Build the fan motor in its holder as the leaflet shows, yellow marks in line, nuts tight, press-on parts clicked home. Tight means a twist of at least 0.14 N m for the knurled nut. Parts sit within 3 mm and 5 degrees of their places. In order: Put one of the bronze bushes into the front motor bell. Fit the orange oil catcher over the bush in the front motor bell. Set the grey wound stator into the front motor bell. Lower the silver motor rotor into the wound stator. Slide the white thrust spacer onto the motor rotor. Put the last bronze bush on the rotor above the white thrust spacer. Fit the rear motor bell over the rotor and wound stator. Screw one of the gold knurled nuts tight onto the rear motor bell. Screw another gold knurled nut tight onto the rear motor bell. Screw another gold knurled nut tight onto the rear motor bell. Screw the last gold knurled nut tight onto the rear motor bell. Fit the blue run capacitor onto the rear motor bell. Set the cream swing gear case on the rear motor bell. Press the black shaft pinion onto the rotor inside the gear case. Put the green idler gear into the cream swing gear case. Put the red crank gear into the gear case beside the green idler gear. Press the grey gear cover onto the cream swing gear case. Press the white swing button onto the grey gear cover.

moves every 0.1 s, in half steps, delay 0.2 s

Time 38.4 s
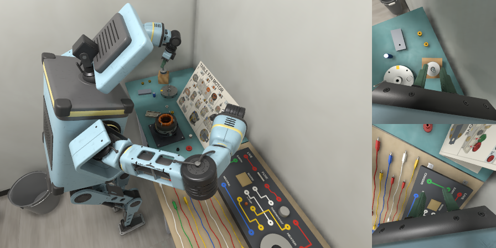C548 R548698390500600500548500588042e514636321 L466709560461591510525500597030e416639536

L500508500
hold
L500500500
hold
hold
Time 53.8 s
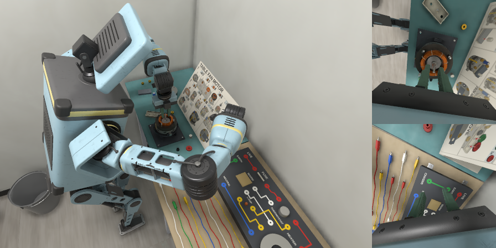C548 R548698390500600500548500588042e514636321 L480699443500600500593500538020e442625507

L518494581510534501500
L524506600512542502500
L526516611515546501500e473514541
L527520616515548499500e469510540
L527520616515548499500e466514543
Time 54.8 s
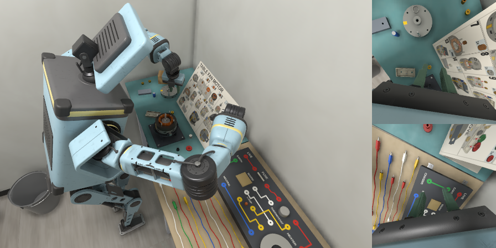C548 R548698390500600500548500588042e514636321 L491702495508597521593501462031e425632528

L527528609512548491500
L529532608512550490500
L537536605510548489500
L547540600508544488500e481538517
L560542583505530491500e513534498
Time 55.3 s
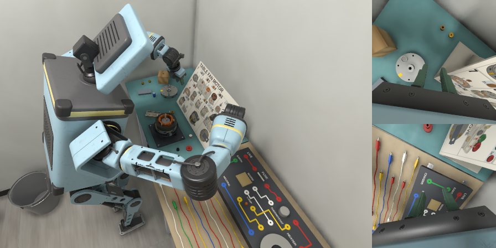C548 R548698390500600500548500588042e514637321 L499711525526594524566500425031e413641538

L570544565
L581548535501504498500
L585544511
L571536509
L552526514
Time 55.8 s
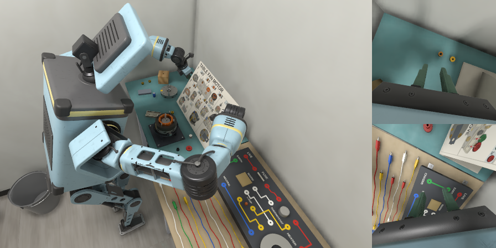C548 R548698390500600500548500588042e514636321 L516723544535592521550500414031e426652532

L526514509
L508504501
hold
hold
hold
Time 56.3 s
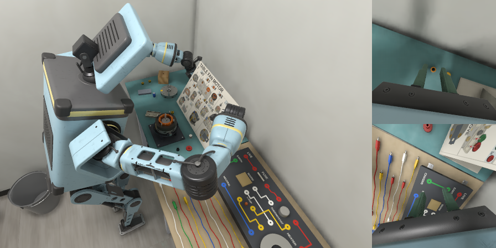C548 R548698390500600500548500588042e514636321 L525728546535591521551500414031e432658527

hold
L503516499
L503530499
L501534498
L500530500
L501524498e507508492
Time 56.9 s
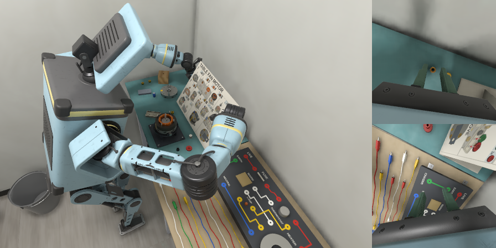C548 R548698390500600500548500588042e514636321 L526732546535591521551500414031e433661526

L501518498500500500468
L500508500
hold
hold
hold
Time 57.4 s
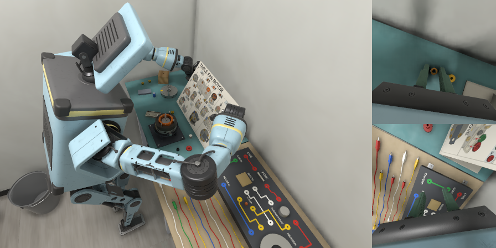C548 R548698390500600500548500588042e514636321 L525736546535591521551501414015e434662525

hold
hold
L496472499
L488440498
L461426497498496499500
